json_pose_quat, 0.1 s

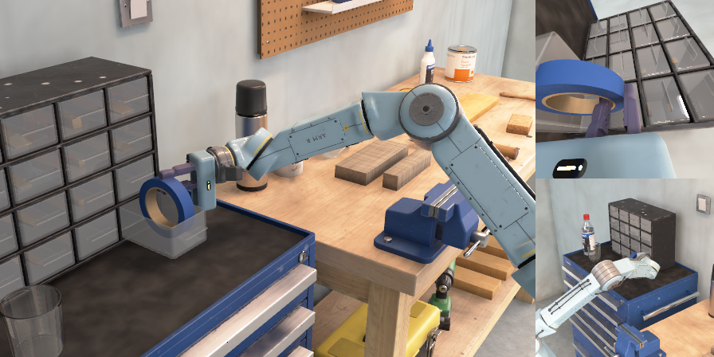R 738 161 137, 35 94 0, 0 0 100, 18. Base. Camera -22 890 606, 54 -73 -41, -80 -60 0
{"arm": {"position": [0.738, 0.161, 0.137], "rotation": [0.127, 0.125, 0.697, 0.694], "gripper": 0.018}, "base": [0.000, 0.000, 0.000]}

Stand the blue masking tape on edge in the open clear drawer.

{"arm": {"position": [0.739, 0.161, 0.133], "gripper": 0.000}}
